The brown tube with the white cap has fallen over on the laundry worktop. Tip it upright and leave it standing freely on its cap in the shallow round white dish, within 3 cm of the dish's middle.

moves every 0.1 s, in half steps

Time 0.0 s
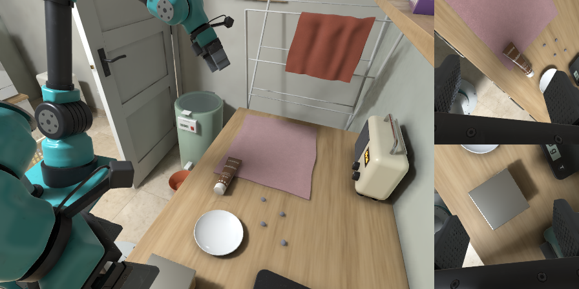C539 R471584286548584526570481431094 L505565427551582476522460411094

L500500500500500500466
L502512489499498504500
L506532470496492510500
L509548454492488517500
L510554447489482525500
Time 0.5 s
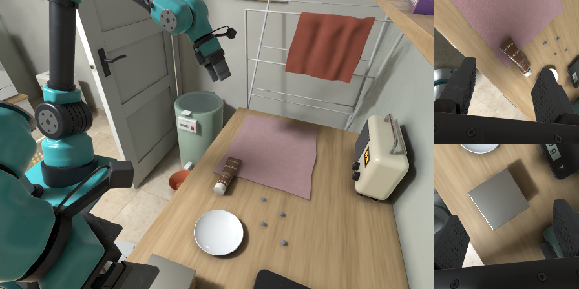C539 R471584286548584526570481431094 L506573420545586476532460414060

L510556444487480529500
L511556443487480529500
L510556441487480529500
L511558440486480530500
L511556443486478530500
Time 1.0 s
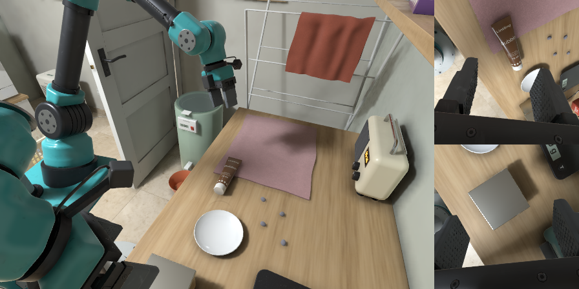C539 R471584286548584526570481431094 L509588404524593472559463428060

L510556441487478529500
L508554443487480529500
L511554443486480530500
L509552449487480529500
L507550450487480529500
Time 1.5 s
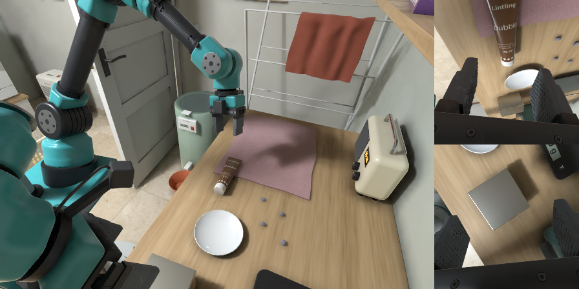C539 R471584286548584526570481431094 L511603389504593464580475446060

L505548453487478529500
L503546457486478528500
L502544462487482526500
L501540469490486520500
L500528479494492513500
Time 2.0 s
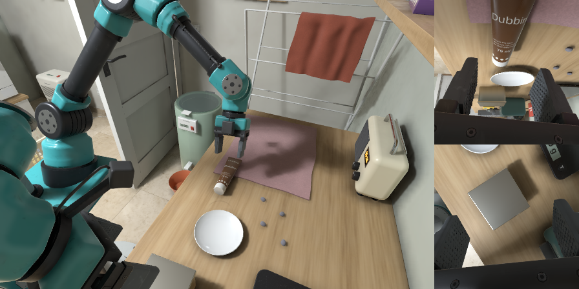C539 R471584286548584526570481431094 L512615378490588454592491462060

L500512492
hold
hold
L499504499
L495522488
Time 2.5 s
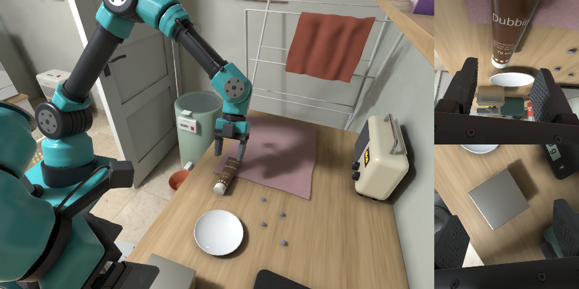C539 R471584286548584526570481431094 L511616377489588454592491462060

L492542476500498500500
L489556471
L489558471
L492548476
L495536485
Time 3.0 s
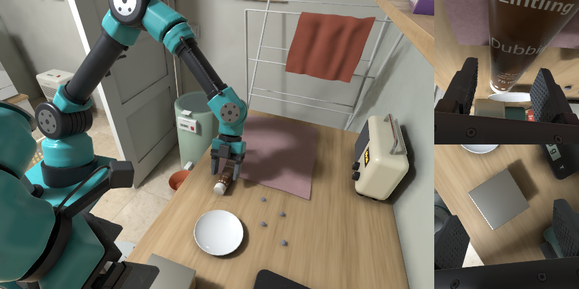C539 R471584286548584526570481431094 L509630371489588454592492463060

L498524493
L498518496
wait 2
L500502500
hold
L500502500500500500460
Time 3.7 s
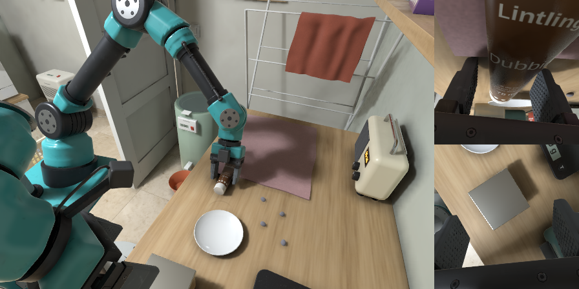C539 R471584286548584526570481431094 L509632370489588454592492463060

L500502500500500500460
L500502500499500499460
L500502500499500499460
L501500499501500499460
hold
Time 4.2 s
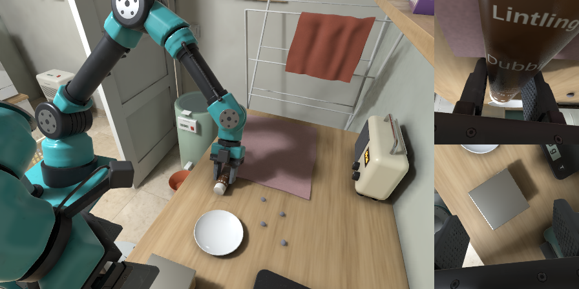C539 R471584286548584526570481431094 L509633370489588454592492463039

L501496499
L498476493501502496500
L498452485504506493500
L498448482509512484500
L499458480513516477500
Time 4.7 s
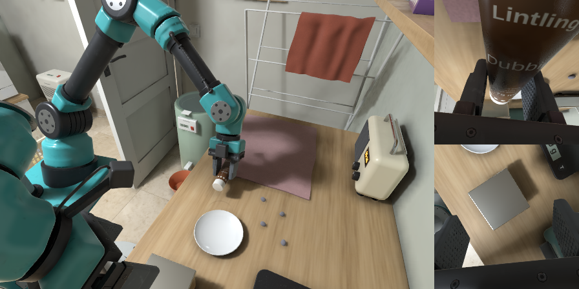C539 R471584286548584526570481431094 L508624367495591459589485456039

L497464479516518474500
L499468477517520472500
L499472475517520472500
L497474473515520471500
L497476473515520471500
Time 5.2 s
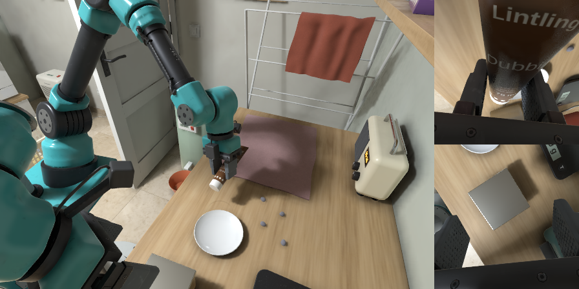C539 R471584286547584526570481431094 L508616360513595472573472438039

L499478472516520474500
L498480469516520474500
L497482470514518472500
L496486469515518471500
L495488466517520472500
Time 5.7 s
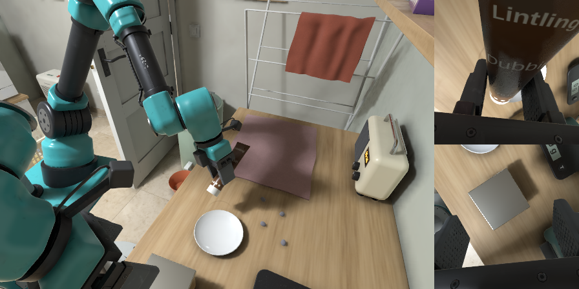C539 R471584286548584526570481431094 L507611352534592483552466422039

L498490466516520474500
L498492466514520472500
L495494466514520472500
L495494466516520474500
L498496469517520472500
